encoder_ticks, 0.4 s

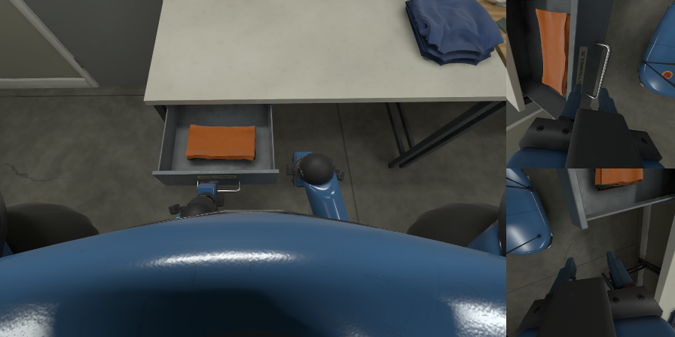R joints -22 -21 140 -8 -101 -70, 341 -140 851, 34 0 -94, 94 0 34, 59. L joints -45 -38 138 -23 -77 -45, 286 130 809, 53 0 -85, -85 0 -53, 35. Torso joints 625. Base. Head 0 69. Camera 86 1 1525, 36 0 -93, 0 -100 0
1796,1810,3644,1962,903,1247,59,1539,1611,3618,1789,1173,1540,35,625,0,0,2048,2047,2831

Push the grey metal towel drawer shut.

1795,1809,3645,1962,903,1248,59,1489,1592,3521,1721,1288,1654,33,625,0,0,2048,2047,2831
